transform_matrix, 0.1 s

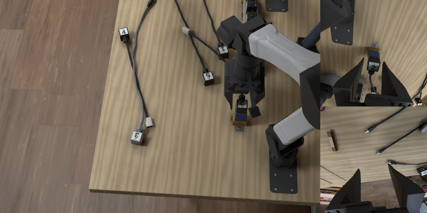R 400 -292 119, -1 0 -100, -1 100 0, 75. L 173 197 81, 1 1 -100, 100 1 1, 50. Camera 272 926 1281, 8 -51 -86, -100 -8 -5
right matrix: -1.000 -0.013 -0.015 0.400 -0.013 1.000 -0.004 -0.292 0.015 -0.004 -1.000 0.119; gripper: 0.075
left matrix: -0.007 1.000 0.009 0.173 1.000 0.007 0.012 0.197 0.012 0.009 -1.000 0.081; gripper: 0.050

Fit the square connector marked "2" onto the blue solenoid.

right matrix: -1.000 -0.014 -0.015 0.400 -0.014 1.000 -0.004 -0.292 0.015 -0.004 -1.000 0.119
left matrix: -0.007 1.000 0.007 0.173 1.000 0.007 0.014 0.197 0.014 0.007 -1.000 0.084
